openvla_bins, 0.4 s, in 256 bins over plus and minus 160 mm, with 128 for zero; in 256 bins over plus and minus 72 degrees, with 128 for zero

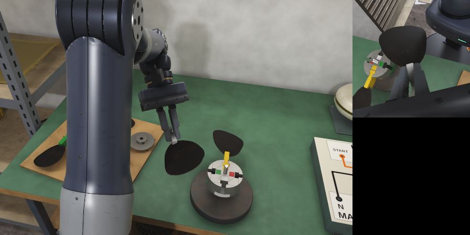R -9 43 715, 23 97 -1, -93 22 -28, 12. Base. Camera 692, 2 -76 -65

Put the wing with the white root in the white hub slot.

167 169 124 127 163 157 0 128 128 128
